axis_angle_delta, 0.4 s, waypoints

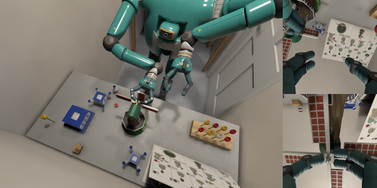R 594 -26 208, 99 -11 0, 11 99 -4, 16, tips 0 -19 129, 12 14 131, -12 14 130. L 512 124 289, 86 7 -51, -15 98 -12, 63, tips 0 41 145, 12 -40 147, -12 -40 147. Base. Camera 850 64 832, -44 -13 -89, -34 94 3

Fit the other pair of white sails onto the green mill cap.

right position: 0.2 0.0 0.0; rotation: -0.09 -0.11 0.99 0.1; gripper: 2.1; thumb: 0.0 -0.3 0.0; index: 0.0 0.3 0.0; middle: 0.0 0.3 0.0
left position: 0.1 0.0 0.0; gripper: 6.4; thumb: 0.0 0.0 0.0; index: 0.0 0.0 0.0; middle: 0.0 0.0 0.0
base: 0.0 0.0 0.0
